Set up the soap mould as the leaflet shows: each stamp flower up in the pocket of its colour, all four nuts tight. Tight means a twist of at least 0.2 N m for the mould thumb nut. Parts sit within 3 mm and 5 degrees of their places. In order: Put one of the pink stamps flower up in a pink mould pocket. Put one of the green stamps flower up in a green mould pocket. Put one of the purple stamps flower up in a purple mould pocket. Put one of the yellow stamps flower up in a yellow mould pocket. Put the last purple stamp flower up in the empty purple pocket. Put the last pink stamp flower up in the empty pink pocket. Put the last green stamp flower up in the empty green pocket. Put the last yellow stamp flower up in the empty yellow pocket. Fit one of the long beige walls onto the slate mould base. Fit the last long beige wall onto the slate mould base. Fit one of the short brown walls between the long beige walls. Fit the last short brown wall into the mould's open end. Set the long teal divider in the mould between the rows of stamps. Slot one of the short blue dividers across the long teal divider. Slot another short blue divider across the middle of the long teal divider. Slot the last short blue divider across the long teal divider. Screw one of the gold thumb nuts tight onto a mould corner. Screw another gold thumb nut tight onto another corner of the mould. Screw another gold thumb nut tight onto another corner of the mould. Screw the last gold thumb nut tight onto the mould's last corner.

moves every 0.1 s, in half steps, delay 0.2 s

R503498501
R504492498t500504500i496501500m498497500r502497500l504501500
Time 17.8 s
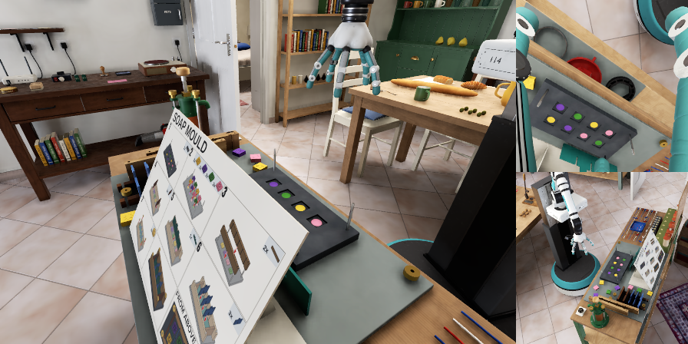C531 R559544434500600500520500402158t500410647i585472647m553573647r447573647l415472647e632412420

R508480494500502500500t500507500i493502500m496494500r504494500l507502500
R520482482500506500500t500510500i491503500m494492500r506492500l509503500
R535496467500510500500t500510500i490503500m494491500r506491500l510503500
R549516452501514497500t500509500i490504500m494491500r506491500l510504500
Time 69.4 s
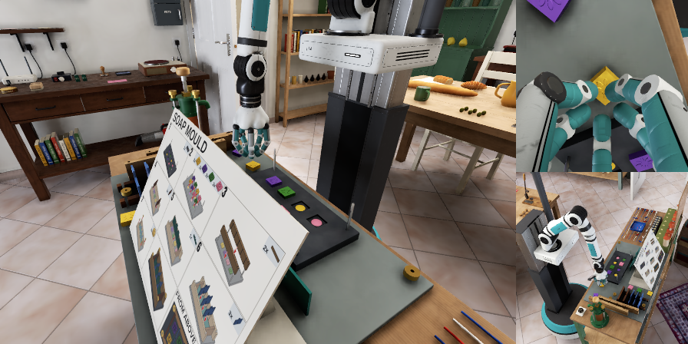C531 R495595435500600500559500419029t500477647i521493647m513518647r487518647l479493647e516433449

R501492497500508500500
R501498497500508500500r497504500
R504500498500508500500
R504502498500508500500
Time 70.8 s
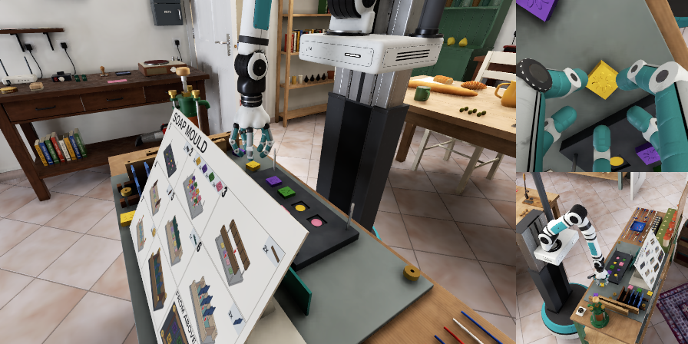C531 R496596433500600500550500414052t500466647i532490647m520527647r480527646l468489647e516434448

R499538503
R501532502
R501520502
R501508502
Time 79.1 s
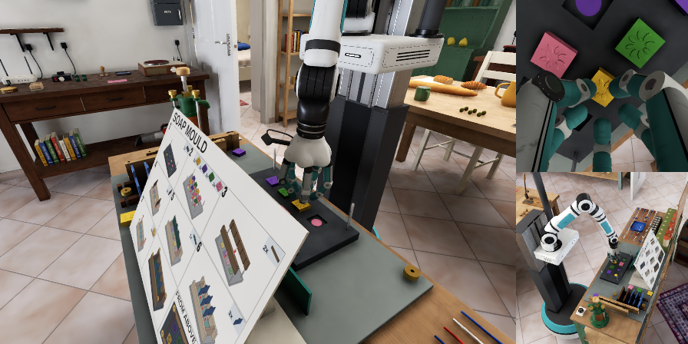C531 R526589378497600500598503519024t500481646i520494647m512517647r488517647l481494647e546436422

R472432565502548510500t500501500i498500499m499498499r501498499l502500499
R466452576501556513500t500505497i493502496m496494496r505494496l507502496
R463470583502560514500t500502500i497501500m498498500r502498500l501500500
R460482588500560515500t500502499i496501498m497497498r503497498l504501498
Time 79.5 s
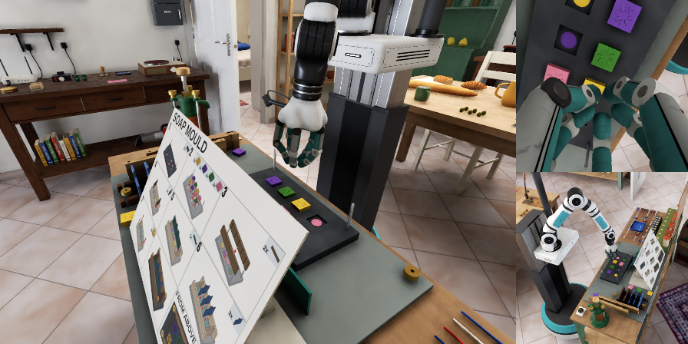C531 R520574392490599504598510485014t500485646i515495646m509512646r491512646l487495646e547423435

R461494590499560518500t500504498i493502497m496494497r504494497l507502497
R461502590499560518500t500499501i501500501m500501501r499501501l499500501
R460506588497558517500t500501500i499500500m500499500r500499500l500501500
R460510586495556518500i499501500m499499500r501499500l500501500
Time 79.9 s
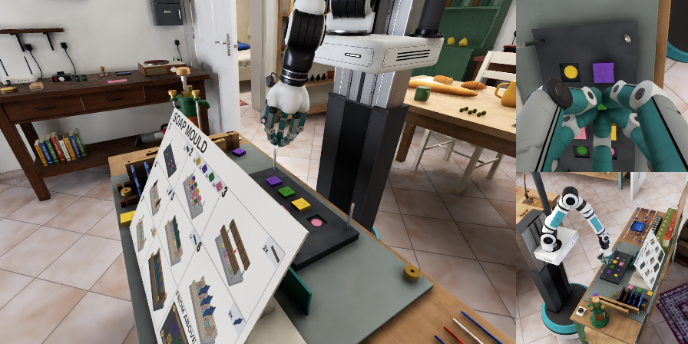C531 R510573413480598510576522439010t500487646i512496645m507510645r493510645l489496645e545419442

R463514583496554520500t500500501i501500501m501501501r499501501l498500501
R465516579493552519500t500499501
R466518575493548519500
R467520572493546519500
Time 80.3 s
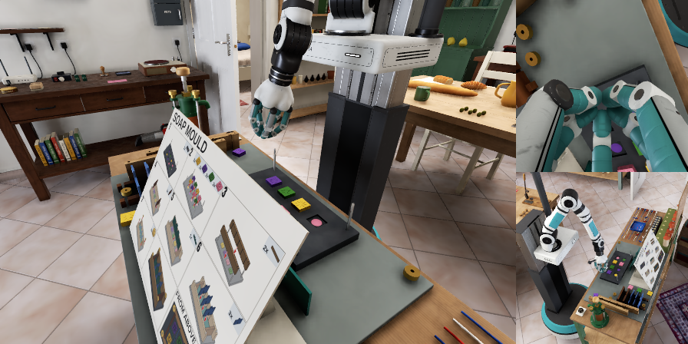C531 R503576429474595514548525416011t500486647i512496646m508511646r492511646l487496646e539419446

R465522568493544519500
R465526568490542517500
R464532567490542517500
R466538561490538517500
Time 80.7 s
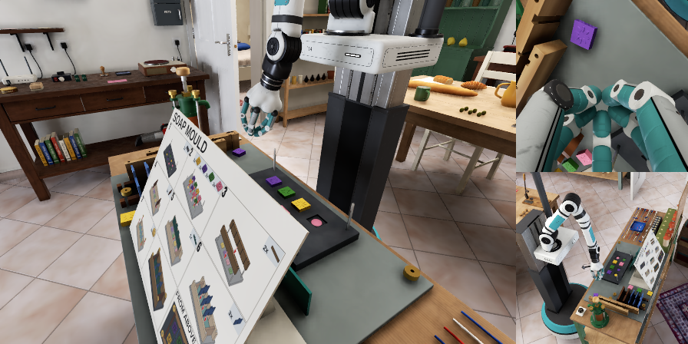C531 R495581444467593518514524404012t500486647i513496646m508511646r492511647l487496646e530423447

R466542552490534517500
R471540539494522511500
R480532524498510505500
R490518511
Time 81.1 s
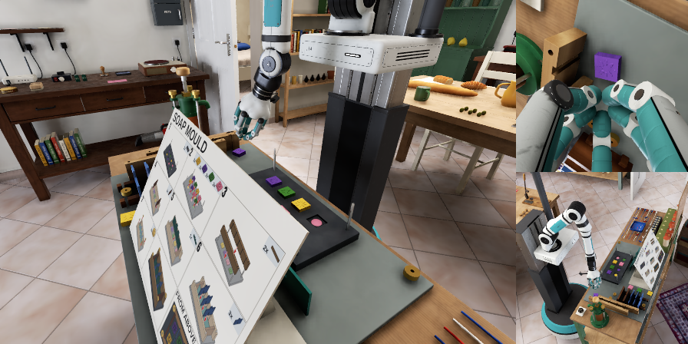C531 R487591455462590521488518402012t500486647i513496646m508511646r492511647l487496646e518432447

R497506503
hold
hold
R494514507
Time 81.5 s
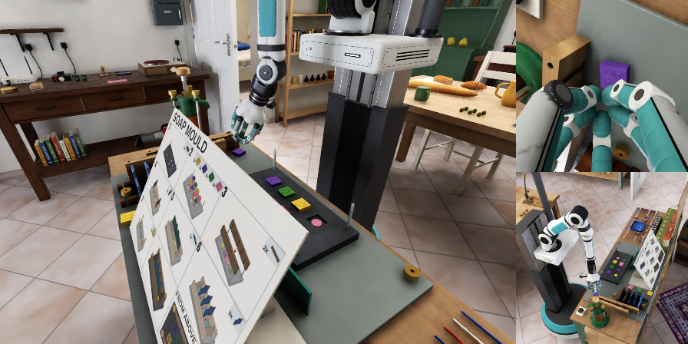C531 R486593456462590522487518402012t500486647i513496646m508511646r492511647l487496646e516435447

R488530512
R482538514
R482536513
R489524509
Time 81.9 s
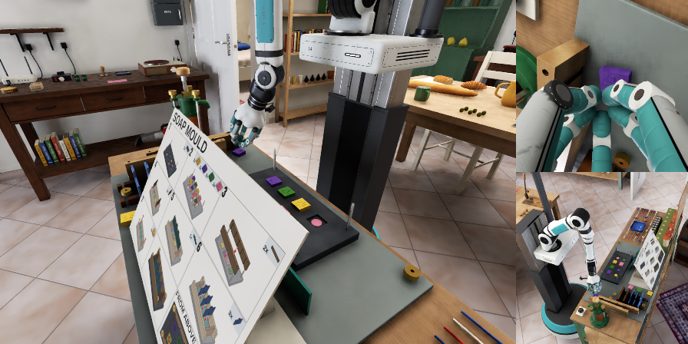C531 R483598458462590522487518403012t500486647i513496646m508511646r492511647l487496646e511440447

R496512506
hold
hold
Ri501500500
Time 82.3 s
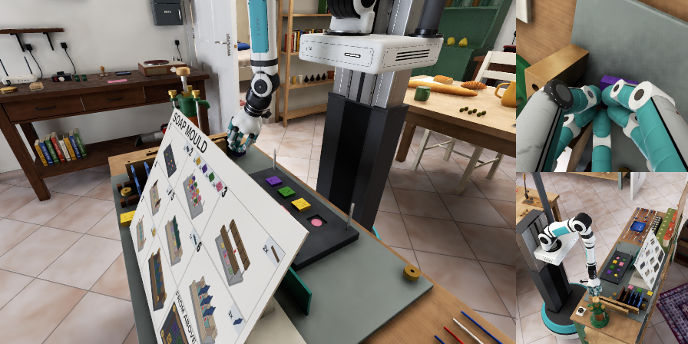C531 R482602459462590522487518403012t500486647i513496646m508511646r492511647l487496646e508444447

hold
Rm501501501
R499502503
R501504502
R505502496i501500501
R508502490m502502502
R512502482m503503502
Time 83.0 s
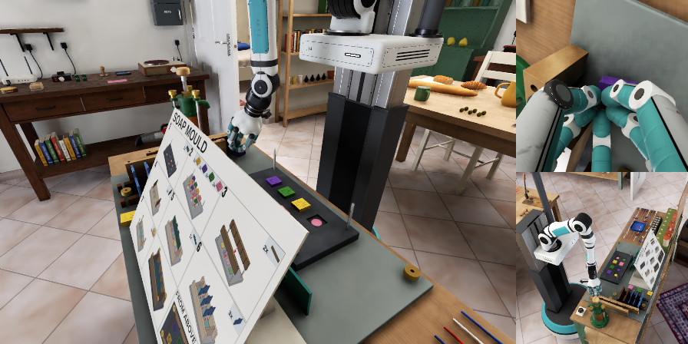C531 R482602458462590522487518403011t500486647i512495646m507510645r492511647l487496646e508444446

R517500475i503501502
R520500471i504501502m504504503
R518502472m504504503
R514502478i504501502m504504503
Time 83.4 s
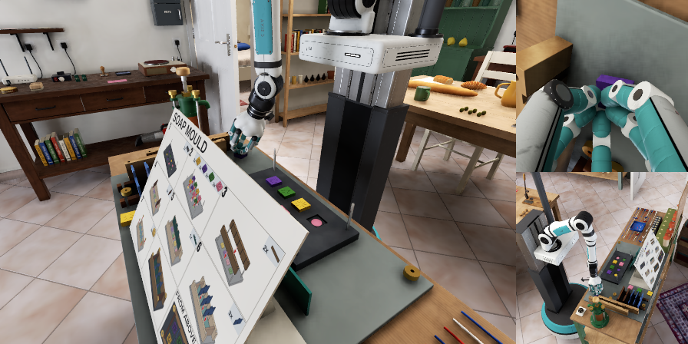C531 R486602452461590522487518403011t500486647i511495646m507510646r491511647l487496646e512444441

R511500486i505501502m504505503
R506494493m505505503
R502486499i505501502m505505503
R503472503i503500501m504504502
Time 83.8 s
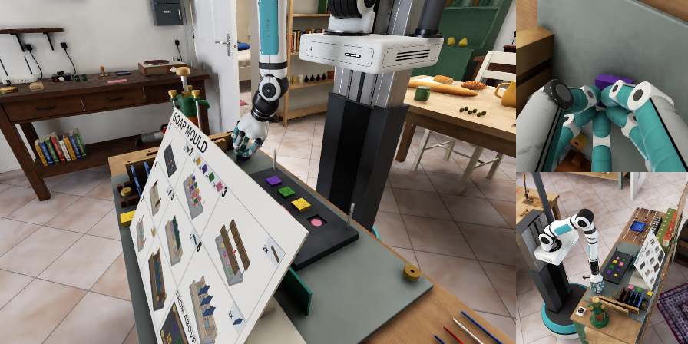C531 R487601449461590522487518403013t500486647i515496647m509512647r492511647l487496646e514444438

R502464504i499500499m499500500
R501474502i498499499m497498498
Rm497497498
hold
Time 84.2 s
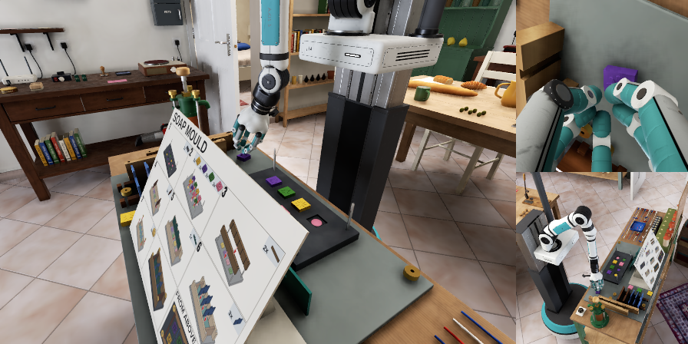C531 R487596449462590522487518402014t500486647i515496647m510514648r492511647l487496646e517438441

Ri499500500
Rt500498500i501500500m501500500r499502500l498499500
R499490503497504497500t500495500i504499500m503504500r497504500l495498500
R499480503491510495500t500492500i508498500m505506500r495507500l492497500
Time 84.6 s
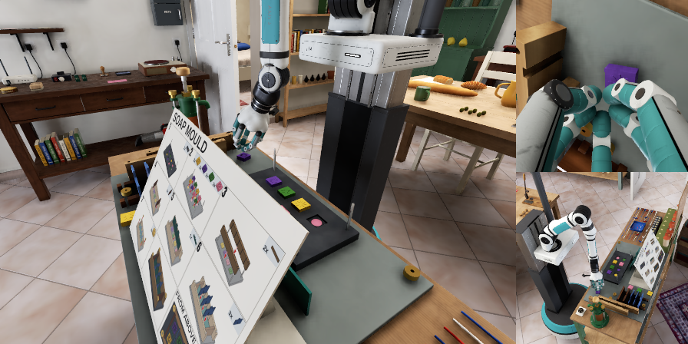C531 R487596449462590522487518402013t500486647i514495647m509512647r491511647l486496646e517438441

R500482504483522490500t500490500i510497500m506509500r494509500l490496500
R500488504477532484500t500489500i511496500m507510500r493510500l489496500
R497494503477532482500t500488500i512496500m507510500r493510500l488496500
R498498501480530485500t500491500m506508500r494508500
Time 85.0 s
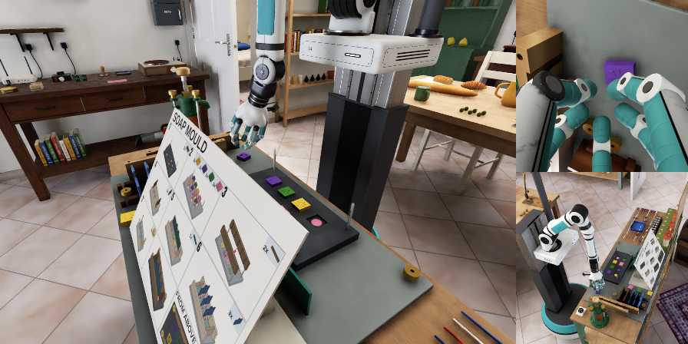C531 R488593449472594517473509404033t500475647i523493647m514520647r486520646l477492646e517433448

R499500503485528485500i506498500
R499500503487524486500
R499500503489518490500
R501500502491514491500
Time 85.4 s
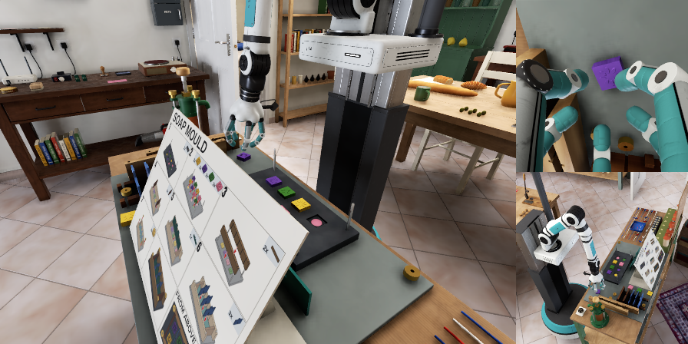C531 R487593449485598509454501411052t500466647i532490647m520527647r480527646l469490646e515432454

R502500504494512492500
R502500504495510494500
R501502502495510494500
R499502503494512492500
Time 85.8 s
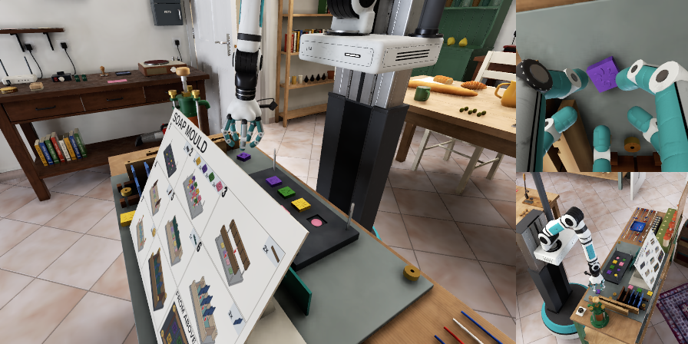C531 R487593449491600505446500416052t500466647i532490647m520528647r480528646l468490646e513432457

R500502504494514492500
R502502504494512492500
R503502501495510494500
R502502499496508495500
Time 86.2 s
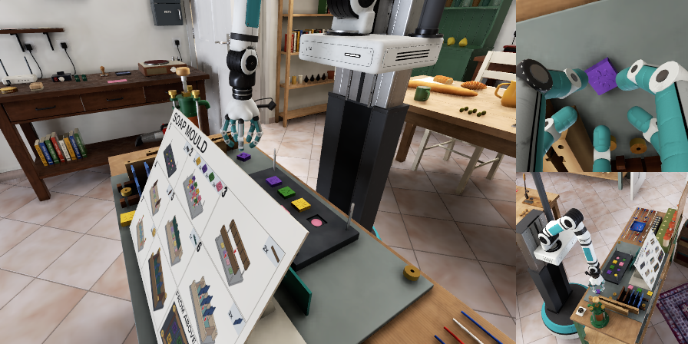C531 R487594449498600501437500422052t500466647i532490647m520528647r480528646l468490646e511432459

hold
R501500502
hold
hold
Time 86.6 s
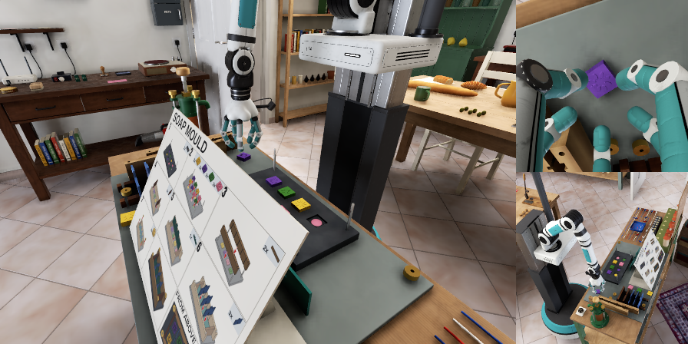C531 R487594449500600500435500424052t500466647i532490647m520528647r480528646l468490646e510433459

R501512502
R501528502
R501538502
R501540502
R501532502
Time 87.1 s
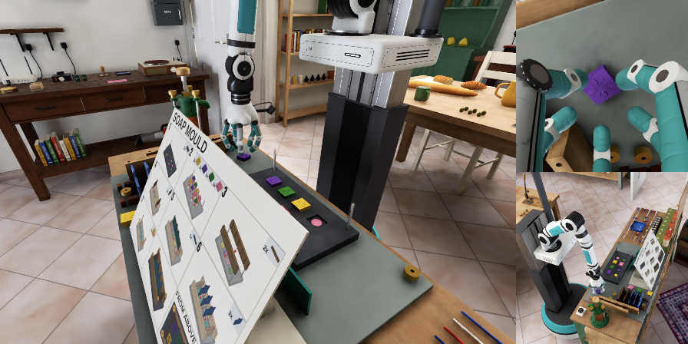C531 R487600449500600500435500424052t500466647i532490647m520528647r480528646l468490646e507438458

R501520502
hold
R501500502
hold
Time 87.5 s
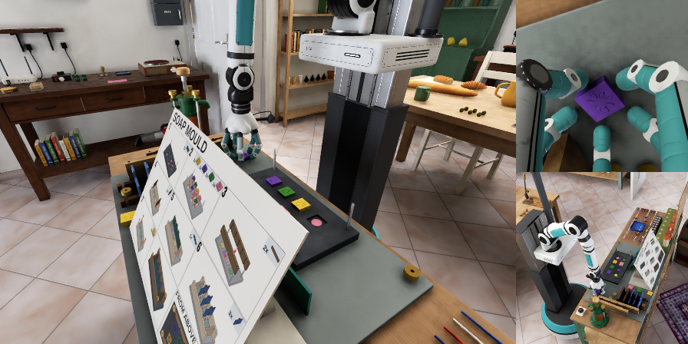C531 R487605449500600500435500424052t500466647i532490647m520528647r480528646l468490646e504442457

hold
Rt500504500i497501500m498497500r502498500l502501500
Rt500507500i493502500m496494500r504495500l506502500
Rt500510500i490503500m494492500r506492500l509503500
Rt500511500i489503500m493491500r507491500l511503500
Rt500506500i495502500m497496500r503496500l504501500
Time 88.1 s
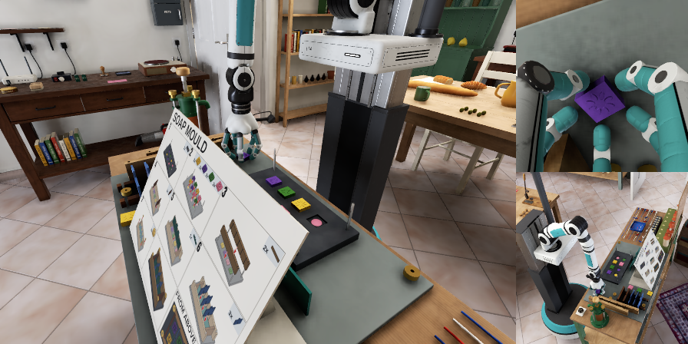C531 R487605449500600500435500424041t500472647i527491647m517523647r483524647l473491646e504442457

Rt500500499i499500499m500500499r499500499l504502500
Rt500505497i494502497m497495497r503495497l504501498
Rt500509496i489503495m493490495r506490495l509503496
Rt500513495i484505493m491486493r509486493l513504493
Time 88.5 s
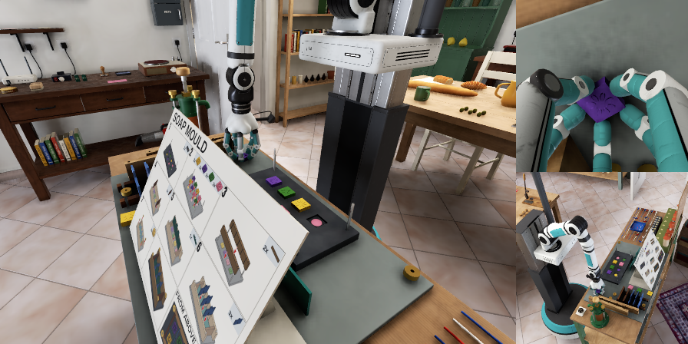C531 R487605449500600500435500424036t500475647i524493647m515521647r485522647l477493647e504442457

Rl513504493
Rr508488494
Ri486504493
hold
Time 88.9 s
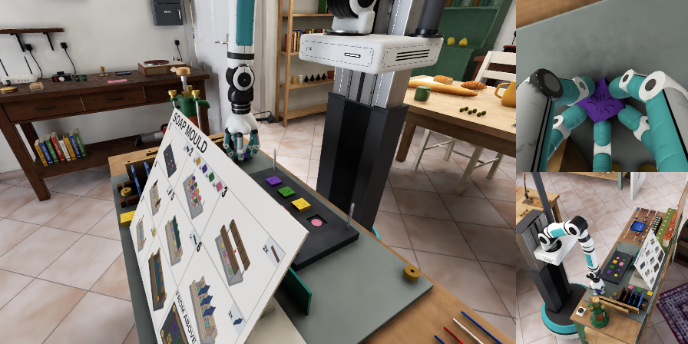C531 R487605449500600500435500424033t500476647i523493647m514520647r486520646l478493646e504442457

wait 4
Rm494487494r507488494
hold
hold
R501480502
R502458499
R505434491500502500500
R510420478500504500500
R514422454500508500500
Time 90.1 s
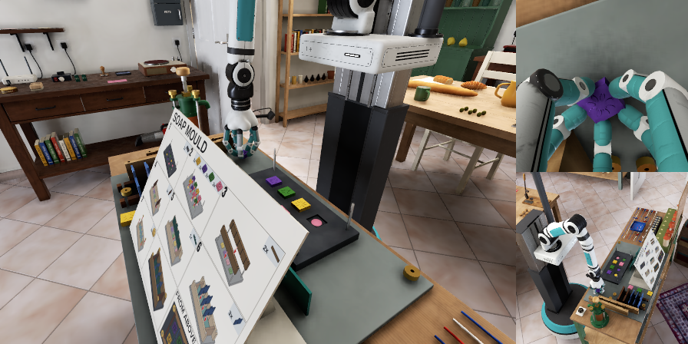C531 R487599449500600500435500424033t500476647i523493647m514520647r486520646l478493646e509435458

R521434429501512497500
R526454403501516497500t500512494i485503492m495486493r506488494l513503493
R532474380499518498500
R534494371499518498500
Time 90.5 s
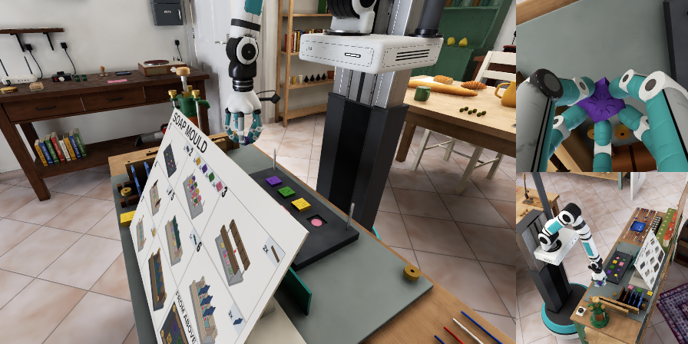C531 R491583436500600500430500429033t500476647i523493647m514520647r486520646l478493646e522425453

R536508370499518498500
R537520372499518498500
R535526377497520499500
R531536392497518499500
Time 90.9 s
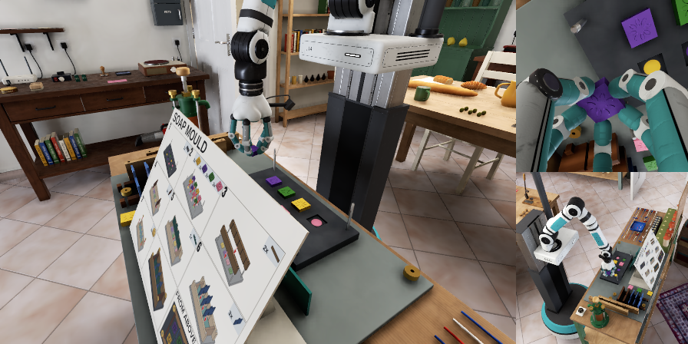C531 R499584404501600501420501441033t500475647i522493647m514520646r486520646l478493646e529430438

R525542414499514498500
R515542445499508498500i485504493m495487494r505488495l513502494
R507534473498504501500
R503520492
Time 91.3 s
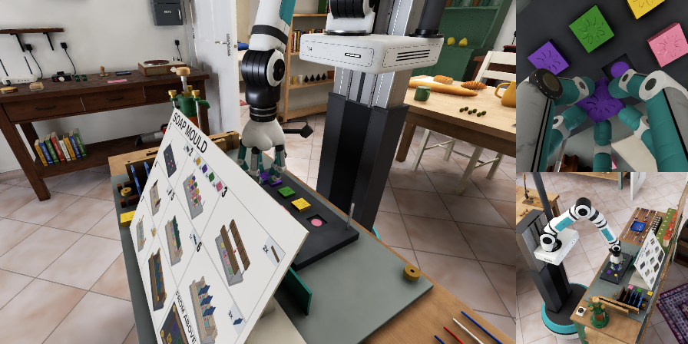C531 R504591386501600502414502449033t500475647i522493647m514520646r486520646l478493646e531441426

hold
R499498503497500499500
hold
hold
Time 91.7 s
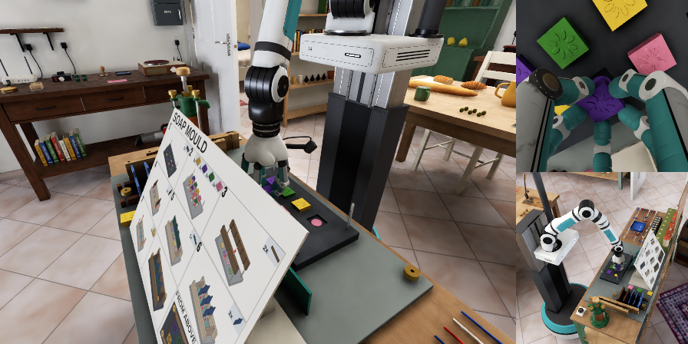C531 R505595383501600501413501450033t500475647i523493647m514520646r486520646l478493646e531443424

R501508502
R501518502500502500500
R501520502
R501516502
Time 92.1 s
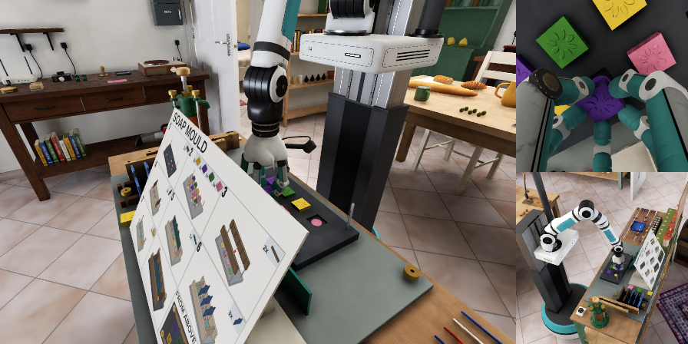C531 R505596383502600500413502450033t500475647i523493647m514520646r486520646l478493646e530444424

R502512504
R502508504
R499504503
R498502501
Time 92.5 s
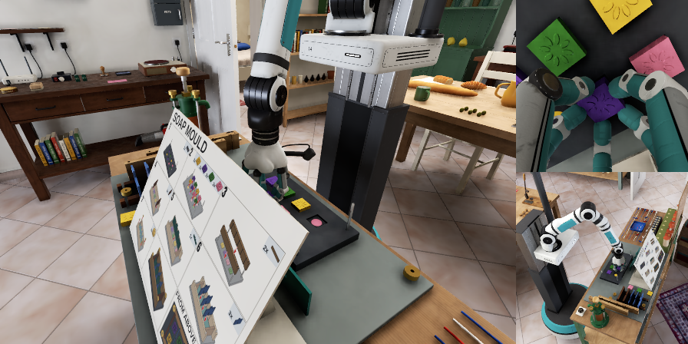C531 R505600383502600501413502451033t500475647i523493647m514520646r486520646l478493646e530447422

R501500502
Rt500513494m496487494r504488495l514503493
R501498502
hold
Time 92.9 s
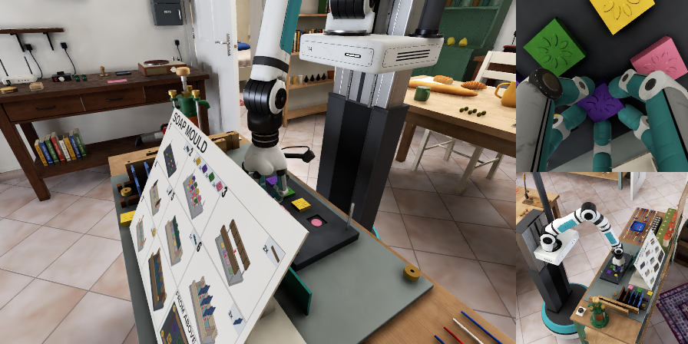C531 R505601383502600501413502451033t500475647i523493647m514520646r486520646l478493646e529447422

Rt500510495i488503494m497490496r503491496l510502495
Rt500503499i496501499m499497499r501497499l504501499
Rt500499500i501500500m500501500r500501500l499500500
hold
Rt500499500m501500500r499501500
Ri501500500m501500500l499500500
Rt500497500i503499500m502502500r498502500l497499500
Rt500494499i506498499m504505499r496504499l494498499
Rt500496499m504504500r497503500l495498500
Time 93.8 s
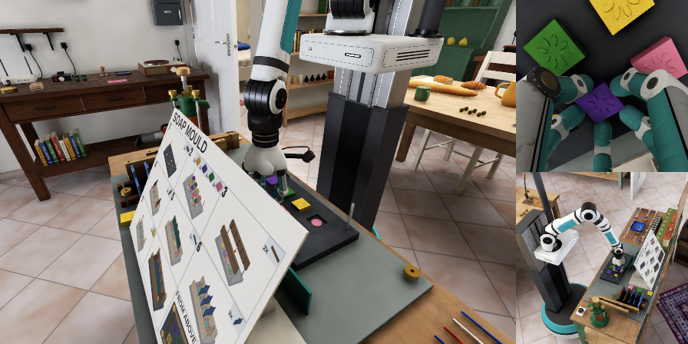C531 R505601383502600501413502451038t500472648i525492647m515522647r485522647l475492647e529447422

Ri503499500m502502500l497499500
hold
Rt500501500
hold
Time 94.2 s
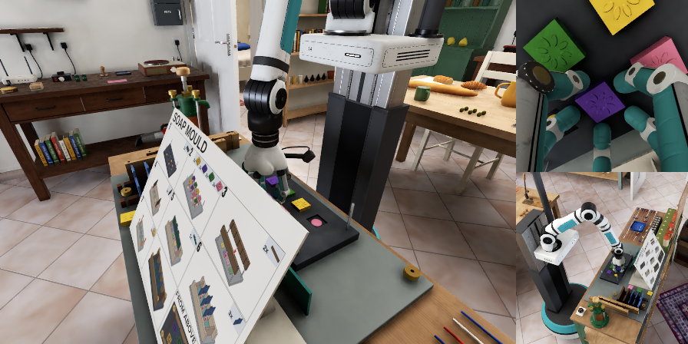C531 R505601383502600501413502451046t500469647i530490647m518525647r482525647l471491646e529447422

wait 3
R501482502t500504500i496501500m498497500r502497500l502501501
R499464503t500507500i493502500m496494500r504494500l506502501
R491450504502502504500t500510500i490503500m494492500r506492500l509503500
R476444506503504507500t500511500i489504500m493490500r507490500l511503500
R455452507506510513500t500510500i489504500m493491500r507491500l512504500
